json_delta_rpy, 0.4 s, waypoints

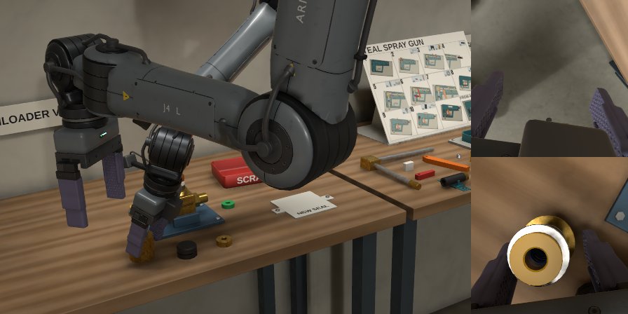R 505 -144 889, 37 -4 -93, -9 -100 0, 68. L 440 90 1072, 0 0 -100, 0 -100 0, 94. Base. Camera -50 794 1421, 34 -88 -33, -94 -34 -5

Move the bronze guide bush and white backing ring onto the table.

{"right": {"position": {"x": -50.7, "y": -7.0, "z": 18.8}, "rotation": {"roll": 0.2, "pitch": -0.6, "yaw": -1.0}, "grip": 0.48}, "left": {"position": {"x": -0.3, "y": -0.2, "z": 0.0}}}
